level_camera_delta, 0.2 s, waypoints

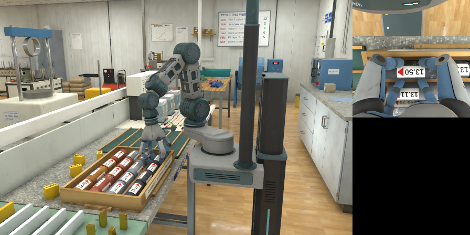R -91 487 1222, 12 99 -3, -85 8 -52, 55, tips 0 -37 156, 37 0 156, 0 37 157, -38 0 157. Base. Camera 537, 0 24 97, 100 1 0

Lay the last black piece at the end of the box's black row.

R500492500500500500504t500497500i503500500m500503500r497500500 B500500500
